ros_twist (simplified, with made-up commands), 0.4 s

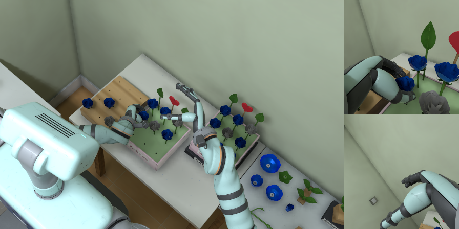R 371 -67 591, -24 96 -10, 96 26 12, 81, tips 13 -10 103, 18 89 104, 3 90 105. L 487 110 133, 59 -29 -76, -50 -87 -5, 36, tips 12 -13 105, 17 -62 106, 3 -60 105. Base. Camera -125 -348 1537, 43 23 -87, 63 -77 10

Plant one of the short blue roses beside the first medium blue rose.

right_twist: {linear: {x: 0.000, y: 0.000, z: 0.000}, angular: {x: 0.00, y: 0.00, z: 0.00}}
right_gripper: {position: 0.081}
right_thumb: {thumb_x: 0.000, thumb_y: 0.000, thumb_z: 0.000}
right_index: {index_x: 0.000, index_y: 0.000, index_z: 0.000}
right_middle: {middle_x: 0.000, middle_y: 0.000, middle_z: 0.000}
left_twist: {linear: {x: 0.000, y: 0.000, z: 0.000}, angular: {x: 0.00, y: 0.00, z: 0.00}}
left_gripper: {position: 0.052}
left_thumb: {thumb_x: 0.000, thumb_y: 0.015, thumb_z: 0.000}
left_index: {index_x: 0.000, index_y: -0.022, index_z: 0.000}
left_middle: {middle_x: 0.000, middle_y: -0.025, middle_z: 0.000}
cmd_vel: {linear: {x: 0.000, y: 0.000}, angular: {z: 0.000}}
